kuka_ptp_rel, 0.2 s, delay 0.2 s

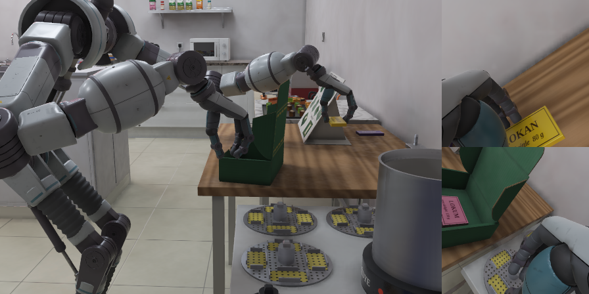R joints 23 63 8 131 64 -72 10, 558 -362 195, 1 1 -100, 91 41 1, 21, tips 21 37 153, 30 78 154, 6 79 154. L joints 84 24 -42 78 31 -76 29, 953 156 188, 4 1 -100, -100 5 -4, 50, tips 21 -16 153, 30 -86 155, 5 -86 154. Torso joints 428. Base. Camera 596 -1488 492, -5 97 -25, 100 5 -1

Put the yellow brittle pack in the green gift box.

R: PTP_REL {A1 -0.08, A2 -0.02, A3 0.04, A4 -0.01, A5 0.00, A6 0.03, A7 -0.04}
R: GRIP(20.5)
L: PTP_REL {A1 -3.38, A2 3.30, A3 0.62, A4 8.59, A5 1.68, A6 -1.80, A7 0.82}
L: GRIP(34.6)
